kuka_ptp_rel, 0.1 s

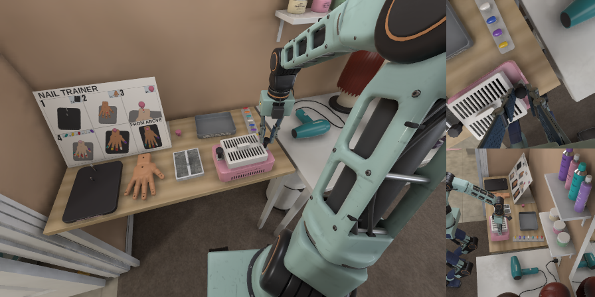R joints 36 19 34 108 -13 57 -172, 466 -60 125, -1 -1 -100, -8 -100 1, 25. Torso joints 226. Base. Camera -2 131 600, 66 -3 -75, -5 -100 0

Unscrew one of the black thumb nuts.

PTP_REL {A1 0.53, A2 0.33, A3 0.91, A4 -0.06, A5 -0.63, A6 0.16, A7 0.20}
GRIP(40.6)
